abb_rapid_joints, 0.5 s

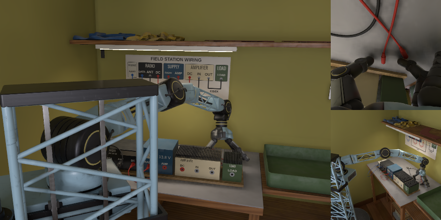R joints 52 80 -26 35 16 82 48, 469 -769 18, -27 13 -95, -39 -92 -1, 62, tips 0 -44 168, 30 125 157, 0 42 170, -30 125 157. Torso joints 540. Base. Camera -719 98 636, 88 -40 -24, -41 -91 1
MoveAbsJ [51.6,79.6,-26.3,35.0,16.1,82.2,48.3], vmax, fine, tool0;
g_MoveTo 62.2;
Set_thumb [0.0,-44.0,168.5];
Set_index [30.3,124.6,156.9];
Set_middle [0.0,41.5,170.5];
Set_ring [-30.3,124.8,156.7];
Set_torso [540.1];
Set_base [0.0,0.0,0.0];

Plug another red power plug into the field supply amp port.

MoveAbsJ [49.7,78.1,-27.3,38.9,15.3,79.0,49.2], vmax, fine, tool0;
g_MoveTo 42.2;
Set_thumb [0.0,-32.7,158.1];
Set_middle [0.0,30.0,160.1];
Set_ring [-30.3,125.3,156.2];
Set_base [-0.1,-0.1,0.0];
